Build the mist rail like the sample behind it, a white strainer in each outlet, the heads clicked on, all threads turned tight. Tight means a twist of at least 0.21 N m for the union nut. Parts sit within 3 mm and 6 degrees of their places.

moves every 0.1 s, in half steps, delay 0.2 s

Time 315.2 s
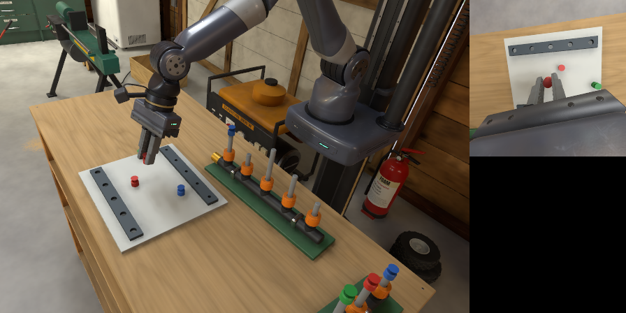C537 R462614398477594474423499564018e534513453

R602476522500488498500
R604478520500490498500
R604482520500490498500
R604488520500488498500
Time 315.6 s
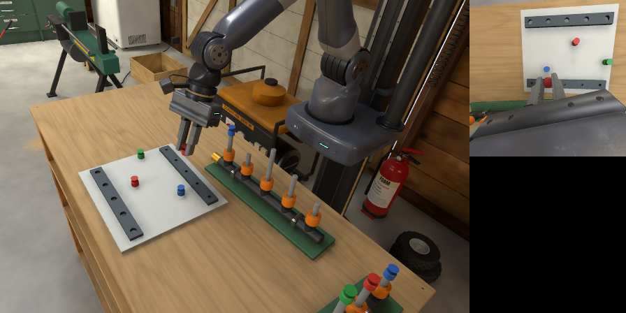C537 R484609403480594472418500558018e548501459

R602492522500490500500
R600498520500490500500
R586504518500492498500
R565510513500494498500
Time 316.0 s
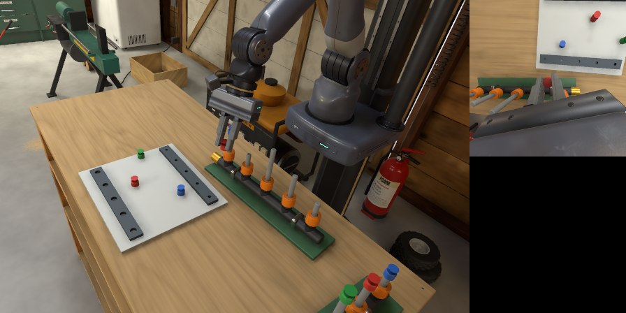C537 R507608407482594471414499551018e561494465

R539512509
R522510505
hold
R502500502
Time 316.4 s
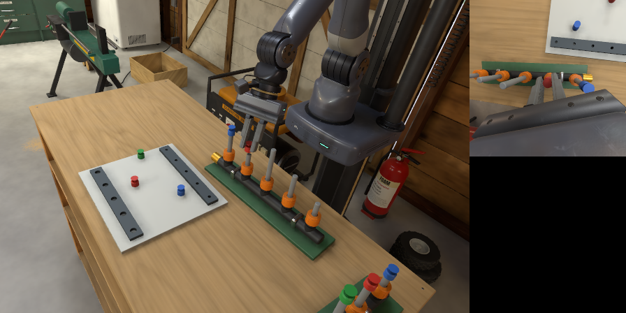C537 R517610409483594470413500549018e566492466

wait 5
R500500502
hold
hold
R500500500
hold
hold
hold
hold
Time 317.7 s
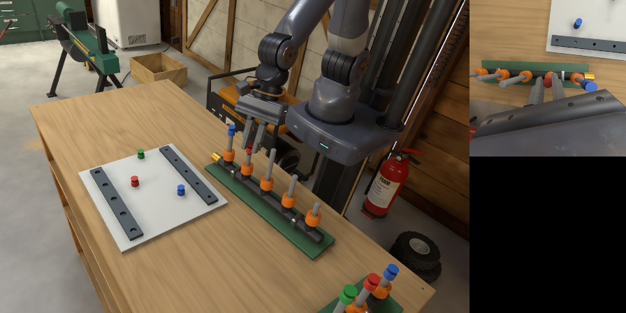C537 R517611409484594470413500549018e566492466

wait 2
R500504502
R499508504
R499510504
R500510502
R500510500
R500508502
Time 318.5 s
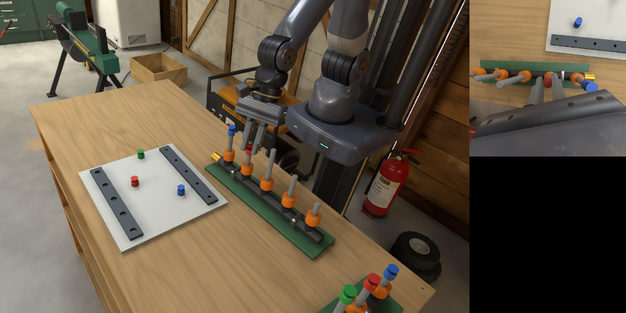C537 R517612409484594470413500549018e564493465

R500506502
hold
hold
R500516500
R500524500
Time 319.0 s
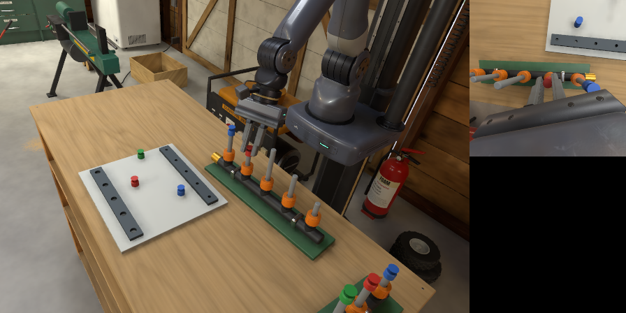C537 R517613409483594470413500549018e564493465

R500528500
R500530500
R500528500
hold
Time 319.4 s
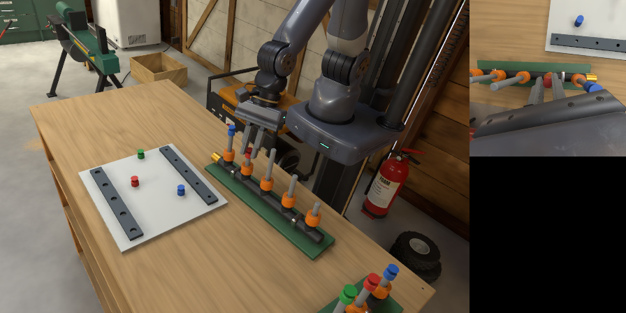C537 R517615409483594469413500549018e563494463

R500516502
R502510502
hold
hold
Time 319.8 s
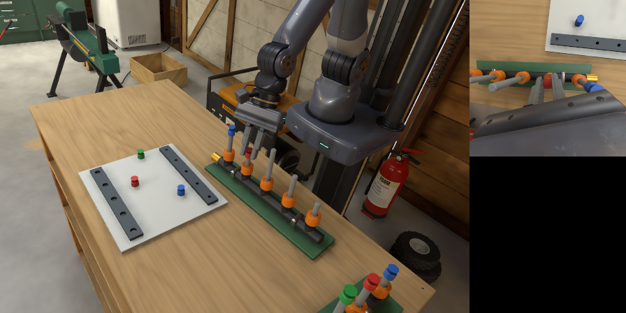C537 R517615409483594470413500549018e563494463

R502504502
R501500504
hold
hold
R502498502500500500514
